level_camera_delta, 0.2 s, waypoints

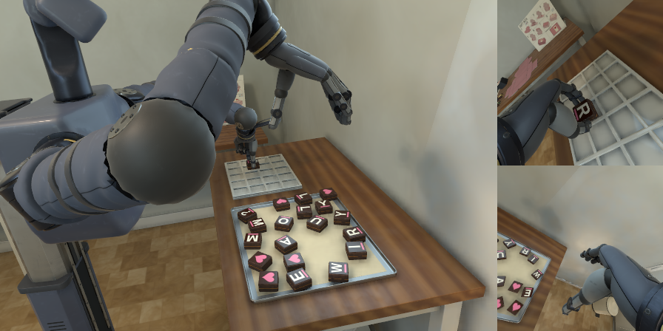R 82 193 606, 0 100 0, 100 0 5, 96, tips 15 -12 123, 21 106 124, 4 106 125, -13 107 122, -28 104 102. L -41 531 1220, 0 100 0, 12 0 -99, 38, tips 16 -20 124, 24 -73 125, 7 -73 125, -10 -41 61, -22 -40 55. Camera 601, -4 41 91, 99 10 0

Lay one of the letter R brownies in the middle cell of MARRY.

R499501500 L496503512500497500485t499497499i500502499m500501500r500501501l500500500
